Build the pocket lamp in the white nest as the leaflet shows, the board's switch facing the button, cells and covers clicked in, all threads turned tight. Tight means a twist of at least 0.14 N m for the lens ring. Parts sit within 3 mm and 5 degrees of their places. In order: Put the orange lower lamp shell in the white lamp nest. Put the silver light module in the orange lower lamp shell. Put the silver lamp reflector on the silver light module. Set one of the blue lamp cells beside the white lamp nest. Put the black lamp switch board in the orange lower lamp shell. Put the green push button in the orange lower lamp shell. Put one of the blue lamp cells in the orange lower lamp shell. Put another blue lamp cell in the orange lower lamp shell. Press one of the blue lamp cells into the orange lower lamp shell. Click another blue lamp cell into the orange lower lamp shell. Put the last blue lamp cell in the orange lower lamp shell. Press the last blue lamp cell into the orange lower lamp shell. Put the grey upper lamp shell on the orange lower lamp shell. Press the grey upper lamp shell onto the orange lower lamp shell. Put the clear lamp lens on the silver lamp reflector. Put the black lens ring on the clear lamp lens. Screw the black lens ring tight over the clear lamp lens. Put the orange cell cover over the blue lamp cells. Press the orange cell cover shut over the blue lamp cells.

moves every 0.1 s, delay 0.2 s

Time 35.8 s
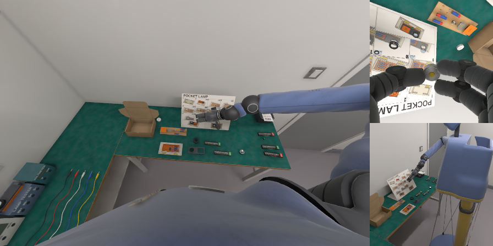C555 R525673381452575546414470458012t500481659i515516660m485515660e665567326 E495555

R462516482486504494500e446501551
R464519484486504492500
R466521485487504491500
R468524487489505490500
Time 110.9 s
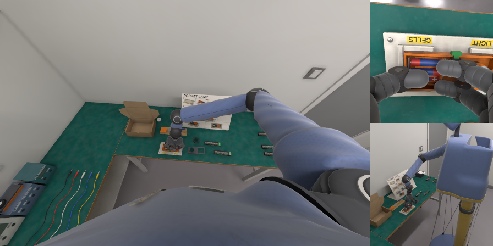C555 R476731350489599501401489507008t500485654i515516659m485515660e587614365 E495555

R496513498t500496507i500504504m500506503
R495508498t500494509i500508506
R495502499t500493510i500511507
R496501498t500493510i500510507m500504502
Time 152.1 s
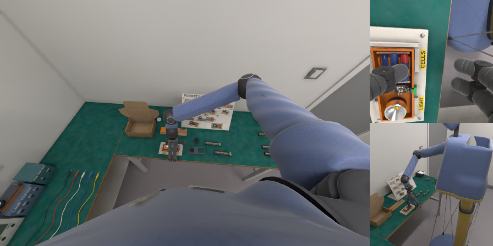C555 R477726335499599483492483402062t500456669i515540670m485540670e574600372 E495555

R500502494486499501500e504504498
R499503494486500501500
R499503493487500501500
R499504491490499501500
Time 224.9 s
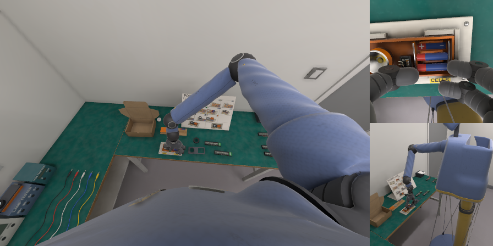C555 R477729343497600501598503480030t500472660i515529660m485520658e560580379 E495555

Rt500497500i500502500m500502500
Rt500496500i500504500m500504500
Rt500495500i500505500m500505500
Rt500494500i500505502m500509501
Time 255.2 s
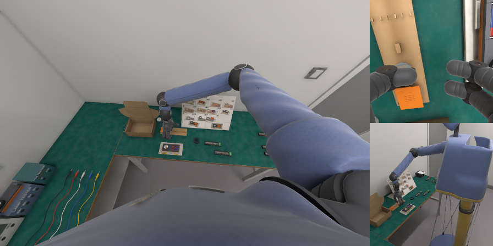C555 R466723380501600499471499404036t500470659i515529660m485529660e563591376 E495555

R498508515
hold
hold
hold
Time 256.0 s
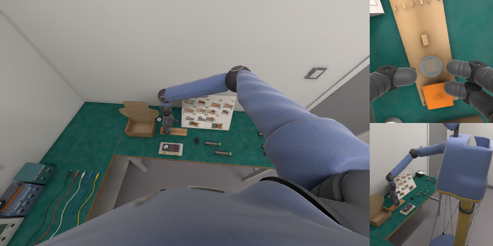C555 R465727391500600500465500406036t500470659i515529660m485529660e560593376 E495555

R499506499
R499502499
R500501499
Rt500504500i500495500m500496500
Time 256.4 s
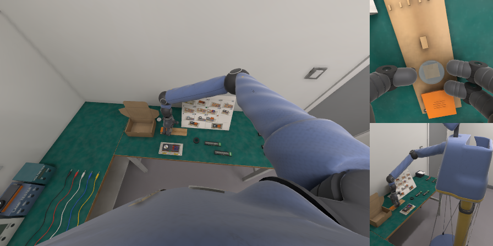C555 R465732391500600500464501407036t500470659i515529660m485529660e560596375 E495555

Rt500510500m500490500
Rt500510500i500495500m500495500
Rt500503500i500495500m500495500
Rt500498499i500498499m500498499
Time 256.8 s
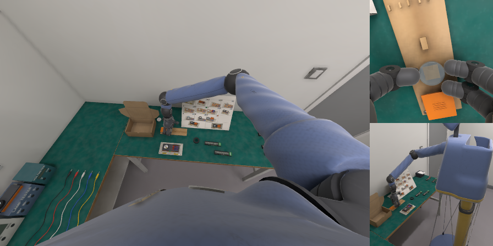C555 R465732391500600501464501407029t500474659i515525660m485525660e560596375 E495555

R499499499t500498498i500497498
Rt500501498i500497498m500497499
Ri500498499
hold
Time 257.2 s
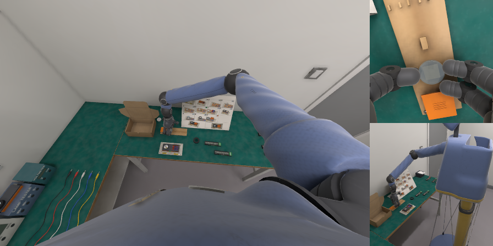C555 R465732391500600501464501407027t500474659i515523660m485522660e560596375 E495555

hold
R499488496500499500500
R498478490500498500500
R496474475500494500500
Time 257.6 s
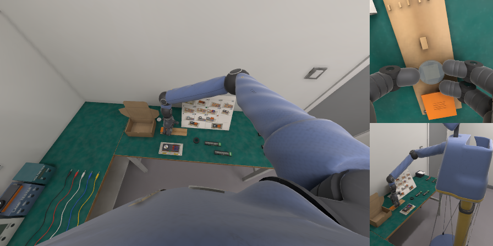C555 R465732391500600500464501407026t500474659i515523660m485522660e560596375 E495555

R494478458500490500500e501489503
R492485447500486500500e496493502
R492492442499484499500e491499501
R492498444499486499500e488506499
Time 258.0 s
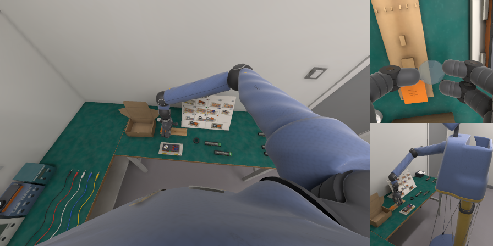C555 R463722378499600501475501403026t500474659i515523660m485522660e562591376 E495555

R493501451499488499500e487508498
R495505462499492500500e490507498
R496506474499495500500e493507498
R497503487
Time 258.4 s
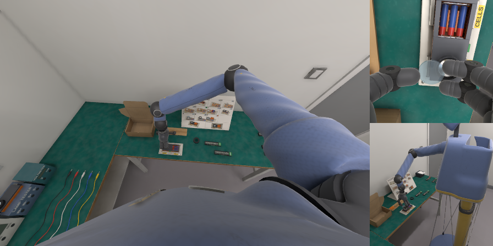C555 R461722355500600501496501400026t500474659i515523660m485522660e557592377 E495555

R499501496
hold
R499499499
hold
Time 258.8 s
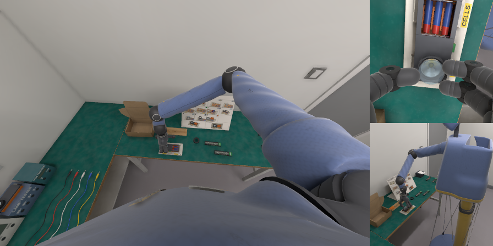C555 R460723350500600500499500400026t500474659i515523660m485522660e555594376 E495555

hold
R499500499495500500500
R500501499491500500500
R500501500491500500500
R499501499493500500500
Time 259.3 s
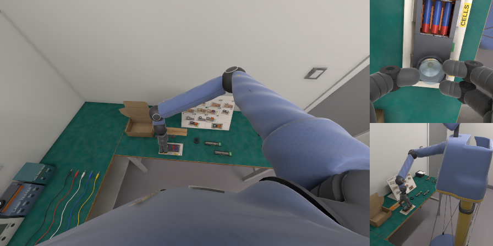C555 R460723350500600497499497400026t500474659i515523660m485522660e556594376 E495555

R499501499
R499502499
hold
R500501499
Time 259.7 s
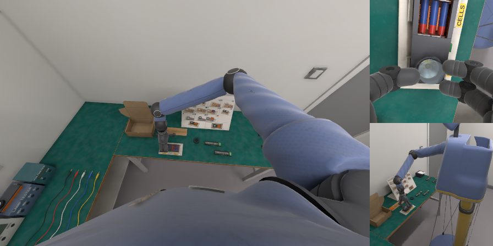C555 R460724350500599487499487401026t500474659i515523660m485522660e557595375 E495555

R500500500
hold
R499499502
R499499503501500500500i500499500m500498498
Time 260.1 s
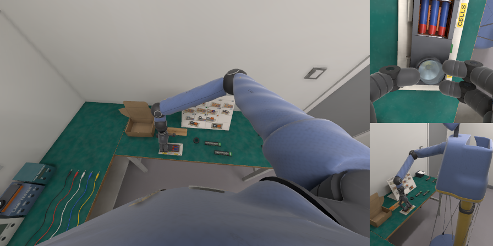C555 R460725350500599487499487401026t500474659i515523660m485522660e557596375 E495555

R499500501504500500500
R500500499507500500500
R500500497509500500500
R499500497509500499500t500501500
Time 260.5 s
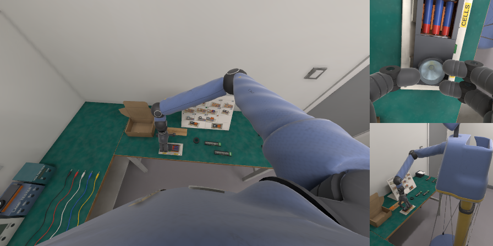C555 R460725351500599489499489401026t500474658i515524660m485522660e557596375 E495555

Ri500499500m500499500
R499499499502500500500t500499500i500501500m500501500
Rt500497500i500502500m500503501
Rt500496500i500504500m500504500
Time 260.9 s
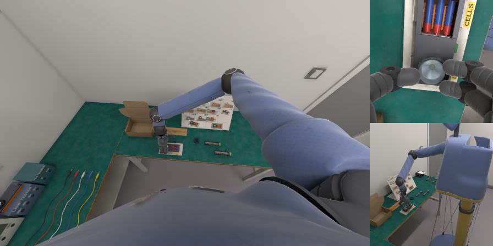C555 R460726351501600500499500400026t500474658i515524661m485522659e554595376 E495555

hold
Rt500499500
hold
Ri500501500
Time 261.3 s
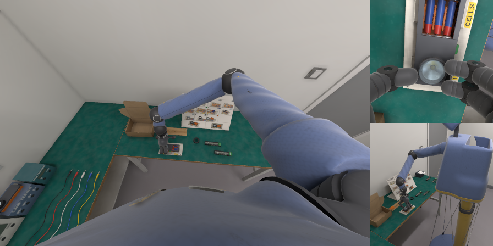C555 R460726351500600501499501400033t500471658i515527660m485525660e555595375 E495555

Rm500501500
hold
Rm500501500
hold
R499499499500501500500m500501500
R500499499500510500500
R500499499500518500500
R499499500500521500500
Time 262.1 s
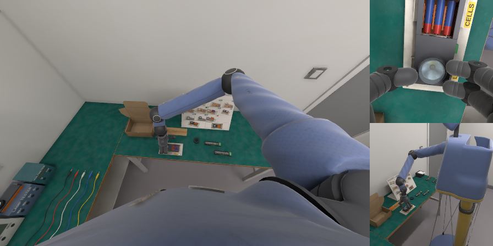C555 R460726351500600501498501400034t500471658i515528661m485527660e555596375 E495555

R499499500500522500500
R500500499500521500500e503506498
R499499499500520500500
R499498499500519500500
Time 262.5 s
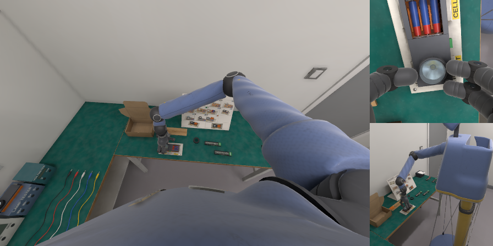C555 R460726351500600500468500405035t500471658i515528661m485527660e557599374 E495555

R500499499500518499500
R500500499500518499500
R499499499500517500500e500497501
R500499499500516500500e497488504
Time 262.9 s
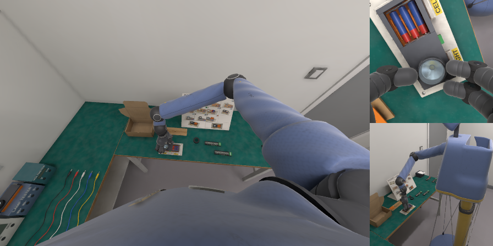C555 R460725351500600500441500419035t500471658i515528661m485527660e558602373 E495555

R499499500500516500500
R499499499500515500500e502501500
R500499499500513500500
R500499500500512500500
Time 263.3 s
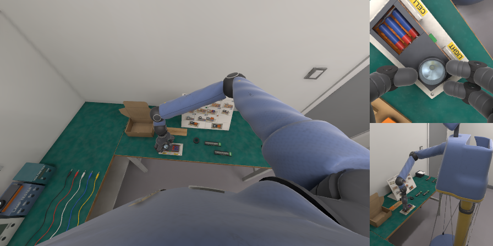C555 R460726351500600500422500437035t500471658i515528661m485527660e558600374 E495555

R500499499500512500500
R500499499500510500500
R499499499500509500500
R499499499500507500500
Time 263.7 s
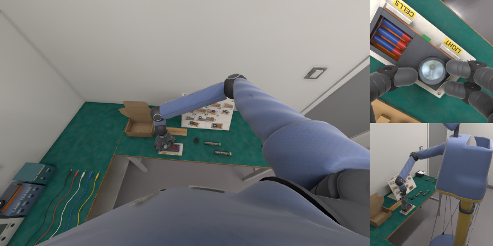C555 R461725351500600500411500454035t500471658i515528661m485527660e559602373 E495555

R499499499500505499500
R499500499
R499500499500501500500
hold
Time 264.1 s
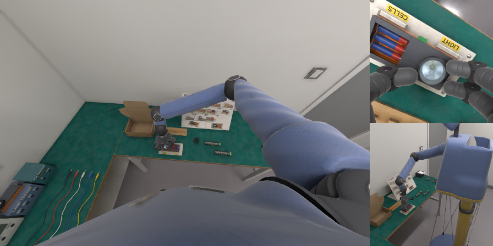C555 R461725351500600500407500464035t500471658i515528661m485527660e559603373 E495555

Rt500505500i500495499m500496500
Rm500495500
Rt500505500i500499499
Rt500498500m500495500
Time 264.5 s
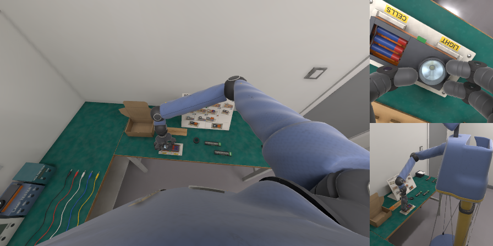C555 R461726351500600499406500465033t500472658i515528661m485527660e559603372 E495555

Rt500499499i500498499m500499500
Rt500500499m500499499
Ri500498500
Rt500501500i500498500m500498499
hold
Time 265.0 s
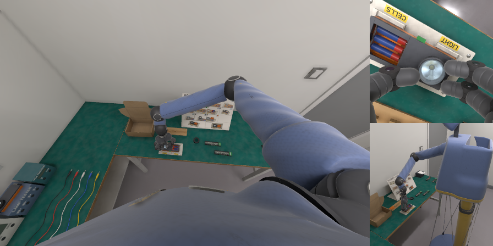C555 R461726351500600499406500465029t500474658i515525660m485524660e559603373 E495555

Rt500501500
hold
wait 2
R499497499e498492503
R499494499e496486505
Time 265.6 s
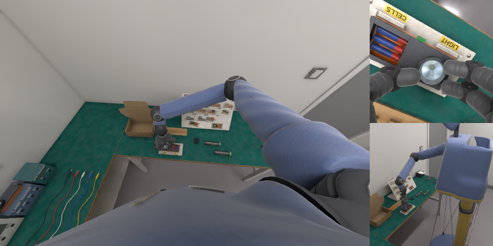C555 R461726351500600499406500465028t500474658i515524660m485524660e559603373 E495555

R499493499t500501500i500499500e496485505
R500495499e497486505
hold
R499498499m500498500
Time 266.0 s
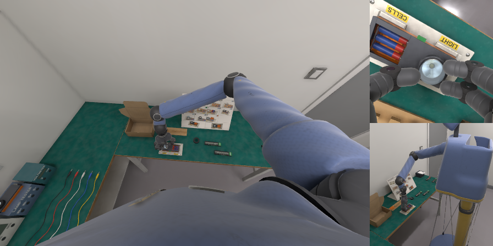C555 R461724351500600500406500465027t500474658i515524660m485523660e558599374 E495555

R499498499t500502499i500498499
hold
hold
hold
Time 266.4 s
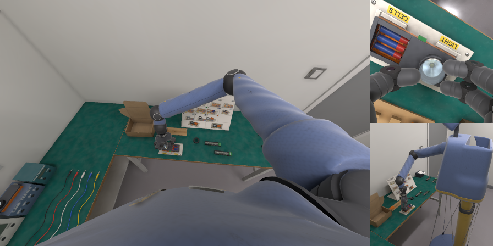C555 R461724351500600499406500465026t500474659i515524660m485523660e557597375 E495555

hold
R499500499495499503500
R499500499490499507500
R500500500490500507500
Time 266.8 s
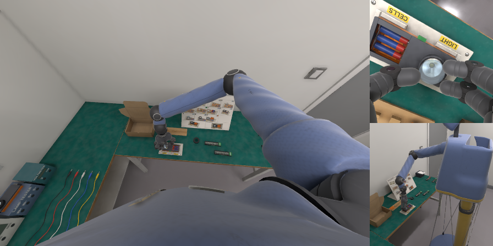C555 R460724351500600498406499465026t500474658i515524660m485523660e557597375 E495555

R500500500493500506500
R498501500
R498501499499500501500
R498501498
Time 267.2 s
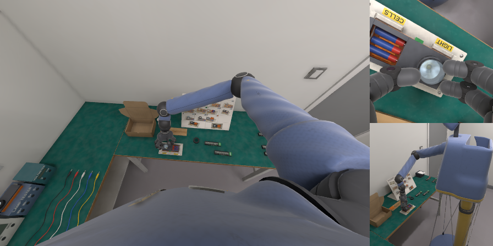C555 R460724351491599486407486465026t500474658i515524660m485523660e567599373 E495555

R500501499
hold
hold
R501500500
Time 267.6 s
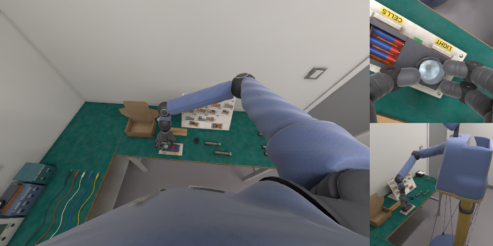C555 R460725351490598485407486465026t500474658i515524660m485523660e568600373 E495555

R502500500
R501500499501500496500
R500500499503500493500
R498500499503500491500t500501500
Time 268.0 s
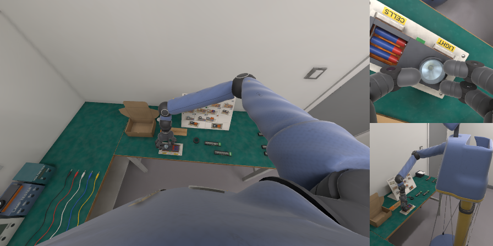C555 R461725351491599485407486465026t500475658i515525660m485523660e568600373 E495555

R498500499503500491500i500498499
Rt500501500i500499500m500499500
R500499499501500498500t500499499i500501500m500501500
Rt500498500i500502500m500503501
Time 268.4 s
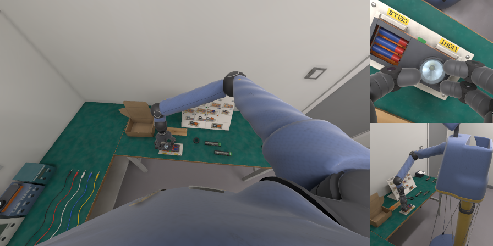C555 R461726351503599490406499465026t500475658i515525660m485522660e558599374 E495555

Rt500496500i500503500m500504500
hold
Ri500501500
hold
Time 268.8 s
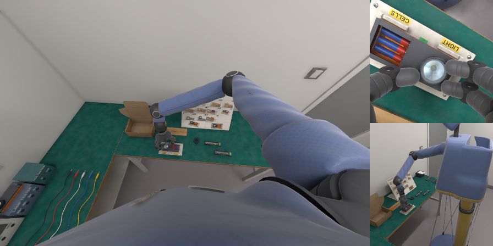C555 R461726351503599490406500465031t500473658i515527660m485525660e556598374 E495555

hold
Rm500502500
Rm500501500
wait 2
R505492500500497500500t500496500i500504499m500504500
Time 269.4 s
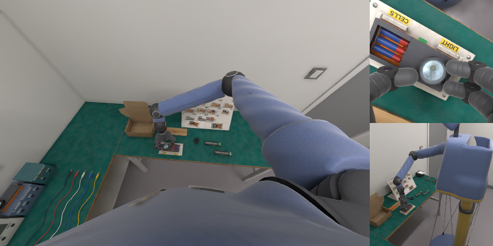C555 R461726351503599490406500465034t500471658i515528660m485528660e556598374 E495555

R512486502501493502500t500492501i500507500m500507501
R526488507504484505500e534482504
R539493510507475507500t500496501e549480502
R543496511509469508500m500502500e557482498
R541498510509465507500e556482496
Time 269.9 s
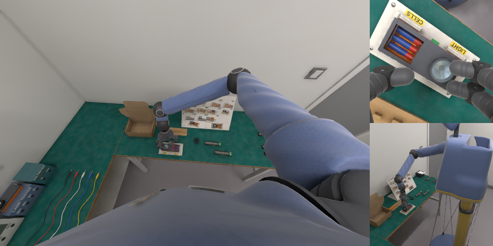C555 R465722352502600492410498457044t500466659i515532660m485532660e564593376 E495555

R539498510507464504500e548482495
R537498510506463501500e540481495
R536499510505463499500e533479496
R536500511503463498500e527479496
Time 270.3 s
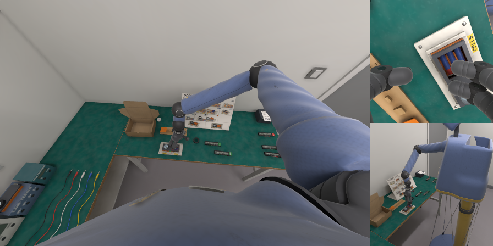C555 R485721358492600504447499415049t500464659i515535660m485535661e586585375 E495555

R538502510501462496500e521479497
R539503511500463494500
R539506511499467494500e517493495
R536509511498471495500e523505491
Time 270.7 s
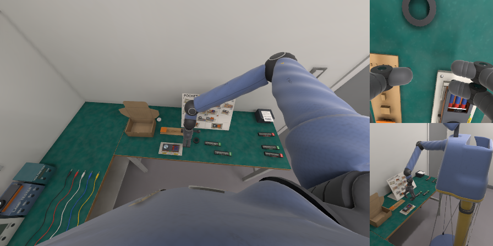C555 R502722363493600504502504400049t500464659i515535660m485535661e598575373 E495555

R529513508499479497500e517508492
R519513504500487498500e509507495
R508507502e503504498
R501501500
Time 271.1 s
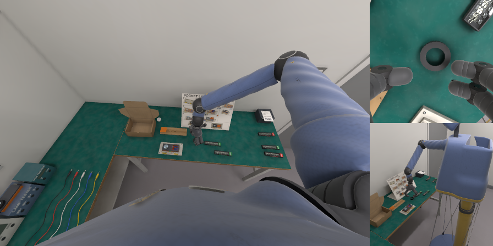C555 R518726368499600500544501410049t500464659i515535660m485535661e605574370 E495555

R499499499500500500500
hold
hold
R500505497
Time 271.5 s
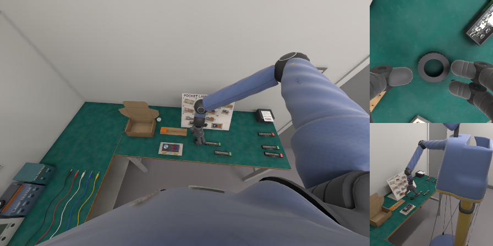C555 R520728368500600500549500413049t500464659i515535660m485535661e606575370 E495555

R500511496501500499500
R499511497e500512498
R499507499e505514495
R500504499500500500500e507513494
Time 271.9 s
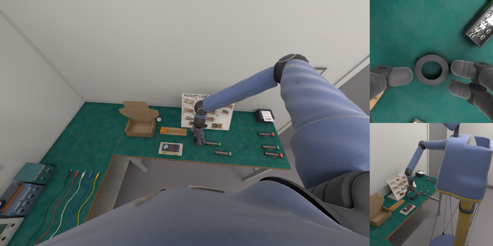C555 R521731368500600500549500413049t500464659i515535660m485535661e605577370 E495555

R500502499e507512494
R499501498e505508496
hold
hold
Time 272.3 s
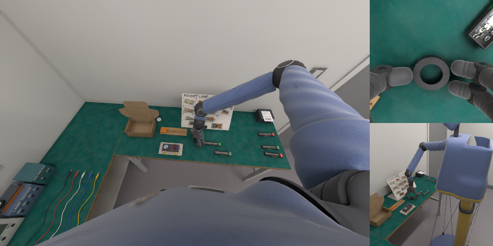C555 R521734368500600500549500413049t500464659i515535660m485535661e608583368 E495555

Rt500504499i500496499m500496499
Rt500505499i500495499m500495499
Ri500495500
Rt500501500i500499500m500495500
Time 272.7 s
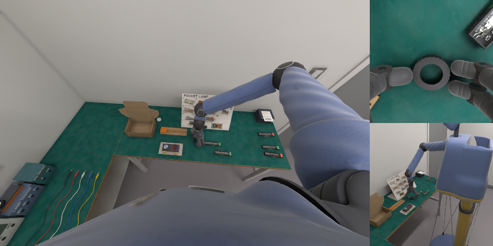C555 R521734367500600500549500413048t500464659i515535660m485535661e608583368 E495555

Rt500501500m500499500
Rt500504499i500498499m500498499
hold
Rt500505499
Rt500504499i500497499m500497499
hold
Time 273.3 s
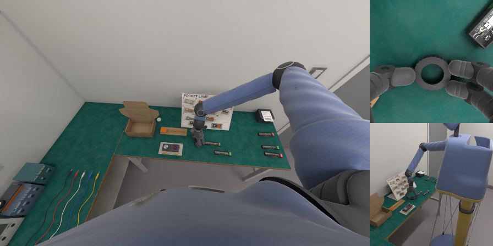C555 R521734368500600500549500413041t500467659i515531660m485531660e608583368 E495555

hold
R497490499500498500500
R492480497500493500500
R481476494502482501500
R471478491503471502500
R468482489503466503500t500505498i500496499m500496499
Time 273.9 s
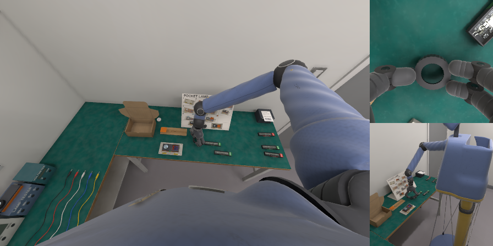C555 R520731367500600501551501414041t500468659i515531660m485531660e607581368 E495555

R468487490504464503500e482486510
R470492490504463503500t500506497i500495498m500495498
R471494490504463502500
R472496491504463501500
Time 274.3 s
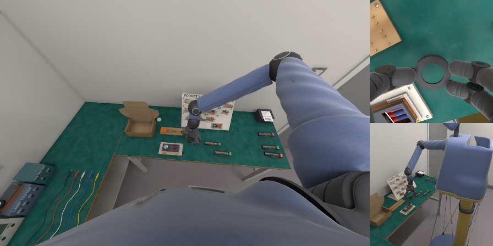C555 R508723364495600504583506445041t500468659i515531660m485531660e599575373 E495555

R472497491503463500500e482506504
R472497492503463499500e481509503
R473499492503463499500e472500506
R471499491502463498500
